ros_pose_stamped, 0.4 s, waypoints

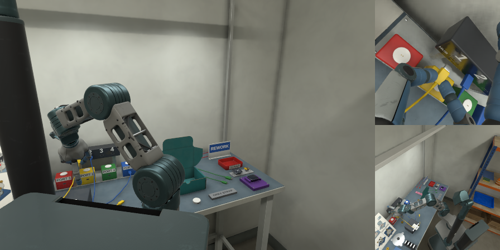R 486 527 111, 52 29 -81, 53 -85 4, 8, tips 0 -13 156, 113 0 146, 0 15 159, -97 0 155. Base. Camera -305 -121 543, 94 18 -27, 19 -98 0
pose: {position: {x: 0.4856, y: 0.5269, z: 0.1112}, orientation: {x: -0.912, y: -0.267, z: -0.302, w: 0.068}}
gripper: {position: 0.0084}
thumb: {thumb_x: 0.0000, thumb_y: -0.0127, thumb_z: 0.1565}
index: {index_x: 0.1126, index_y: 0.0000, index_z: 0.1464}
middle: {middle_x: 0.0000, middle_y: 0.0147, middle_z: 0.1586}
ring: {ring_x: -0.0968, ring_y: 0.0000, ring_z: 0.1555}
base: {forward: 0.0000, left: 0.0000, turn_left: 0.000}

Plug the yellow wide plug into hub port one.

pose: {position: {x: 0.4910, y: 0.5306, z: 0.1091}, orientation: {x: -0.912, y: -0.267, z: -0.303, w: 0.069}}
gripper: {position: 0.0000}
thumb: {thumb_x: 0.0000, thumb_y: 0.0197, thumb_z: 0.1338}
index: {index_x: 0.1135, index_y: 0.0000, index_z: 0.1457}
middle: {middle_x: 0.0000, middle_y: -0.0363, middle_z: 0.1086}
